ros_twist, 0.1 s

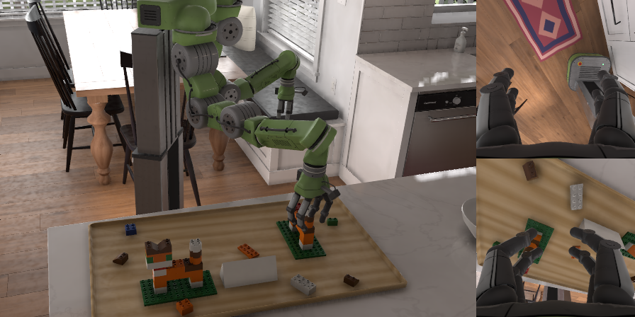R 493 -534 170, -1 2 -100, -64 -77 -1, 51, tips 18 -36 147, 18 31 146, -18 30 146, -18 -31 146. L 316 396 73, 0 0 -100, 0 -100 0, 126, tips 18 74 147, 18 -74 147, -18 -74 147, -18 74 147. Base. Camera 530 -1779 982, -17 87 -46, 98 20 3

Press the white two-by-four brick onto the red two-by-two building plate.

right_twist: {linear: {x: 0.034, y: -0.149, z: -0.158}, angular: {x: -0.03, y: -0.01, z: 0.30}}
right_gripper: {position: 0.053}
right_thumb: {thumb_x: 0.000, thumb_y: 0.000, thumb_z: 0.000}
right_index: {index_x: 0.000, index_y: 0.000, index_z: 0.000}
right_middle: {middle_x: 0.000, middle_y: 0.000, middle_z: 0.000}
right_ring: {ring_x: 0.000, ring_y: 0.000, ring_z: 0.000}
left_twist: {linear: {x: 0.000, y: 0.000, z: 0.000}, angular: {x: 0.00, y: 0.00, z: 0.00}}
left_gripper: {position: 0.126}
left_thumb: {thumb_x: 0.000, thumb_y: 0.000, thumb_z: 0.000}
left_index: {index_x: 0.000, index_y: 0.000, index_z: 0.000}
left_middle: {middle_x: 0.000, middle_y: 0.000, middle_z: 0.000}
left_ring: {ring_x: 0.000, ring_y: 0.000, ring_z: 0.000}
cmd_vel: {linear: {x: 0.000, y: 0.000}, angular: {z: 0.00}}
